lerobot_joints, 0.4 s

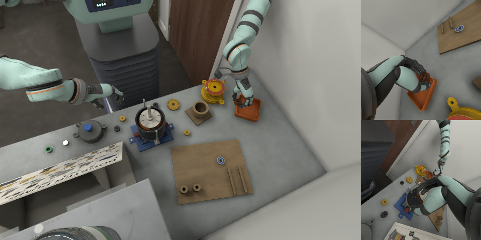R joints 93 74 -89 114 141 -49 -40, 429 -128 203, 0 8 -100, -4 100 8, 40, tips 13 13 104, 20 65 105, 5 66 105. L joints 72 78 -84 110 61 -68 108, 527 333 97, 0 -1 -100, -94 -34 0, 23, tips 14 -22 104, 21 -58 105, 6 -58 105. Torso joints 229. Base. Camera 803 -100 760, -38 25 -89, 40 91 8
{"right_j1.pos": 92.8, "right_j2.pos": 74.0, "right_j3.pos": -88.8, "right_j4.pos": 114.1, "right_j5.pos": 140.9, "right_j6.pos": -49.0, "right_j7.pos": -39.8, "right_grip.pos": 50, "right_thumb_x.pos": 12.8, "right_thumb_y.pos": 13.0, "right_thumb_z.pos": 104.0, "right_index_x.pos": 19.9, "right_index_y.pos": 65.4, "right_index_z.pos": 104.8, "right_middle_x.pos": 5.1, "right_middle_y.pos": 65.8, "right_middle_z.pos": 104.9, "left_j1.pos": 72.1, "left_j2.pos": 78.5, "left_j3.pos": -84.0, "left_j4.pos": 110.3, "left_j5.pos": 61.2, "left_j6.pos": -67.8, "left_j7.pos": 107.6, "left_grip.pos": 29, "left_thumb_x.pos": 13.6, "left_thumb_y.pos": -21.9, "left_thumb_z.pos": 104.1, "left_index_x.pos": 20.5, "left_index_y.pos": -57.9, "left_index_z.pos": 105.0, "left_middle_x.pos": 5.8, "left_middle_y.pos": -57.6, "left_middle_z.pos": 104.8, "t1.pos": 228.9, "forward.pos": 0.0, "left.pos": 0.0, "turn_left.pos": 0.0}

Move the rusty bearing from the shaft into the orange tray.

{"right_j1.pos": 90.7, "right_j2.pos": 68.5, "right_j3.pos": -89.3, "right_j4.pos": 109.4, "right_j5.pos": 141.4, "right_j6.pos": -56.4, "right_j7.pos": -45.7, "right_grip.pos": 50, "right_thumb_x.pos": 12.9, "right_thumb_y.pos": 13.3, "right_thumb_z.pos": 104.0, "right_index_x.pos": 19.9, "right_index_y.pos": 66.1, "right_index_z.pos": 104.7, "right_middle_x.pos": 5.1, "right_middle_y.pos": 65.7, "right_middle_z.pos": 104.9, "left_j1.pos": 67.7, "left_j2.pos": 77.7, "left_j3.pos": -86.3, "left_j4.pos": 99.5, "left_j5.pos": 58.4, "left_j6.pos": -64.1, "left_j7.pos": 113.3, "left_grip.pos": 10, "left_thumb_x.pos": 14.4, "left_thumb_y.pos": -36.1, "left_thumb_z.pos": 100.1, "left_index_x.pos": 18.8, "left_index_y.pos": -48.7, "left_index_z.pos": 102.8, "left_middle_x.pos": 5.6, "left_middle_y.pos": -50.8, "left_middle_z.pos": 102.6, "t1.pos": 229.5, "forward.pos": 0.0, "left.pos": 0.0, "turn_left.pos": 0.0}
